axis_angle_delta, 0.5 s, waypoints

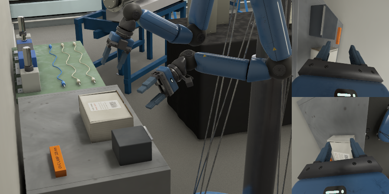R 516 -100 1081, 42 5 -91, -90 -12 -42, 60. L 427 227 1066, 79 48 -39, 42 6 91, 60. Base. Camera 639 1623 1701, -14 -90 -41, -99 16 -2

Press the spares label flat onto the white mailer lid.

right position: 0.1 0.1 0.0; rotation: -0.77 0.58 -0.25 0.3
left position: 0.1 0.1 0.0
base: 0.0 0.0 0.0
